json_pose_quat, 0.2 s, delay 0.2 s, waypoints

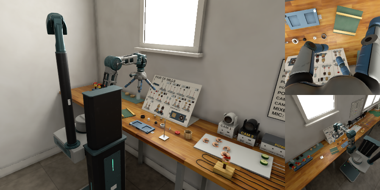R 56 -518 1099, 5 -2 -100, 58 -81 4, 41, tips 0 -30 157, 124 0 138, 0 30 157, -124 0 138. Base. Camera -962 544 1558, 64 -69 -33, -73 -69 2
{"arm": {"position": [0.056, -0.518, 1.099], "rotation": [0.015, 0.952, 0.305, 0.020], "gripper": 0.041, "thumb": [0.000, -0.030, 0.157], "index": [0.124, 0.000, 0.138], "middle": [0.000, 0.030, 0.157], "ring": [-0.124, 0.000, 0.138]}, "base": [0.000, 0.000, 0.000]}

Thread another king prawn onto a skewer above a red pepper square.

{"arm": {"rotation": [0.013, 0.952, 0.305, 0.019], "index": [0.123, 0.000, 0.139], "middle": [0.000, 0.030, 0.158]}, "base": [-0.129, 0.000, -0.002]}
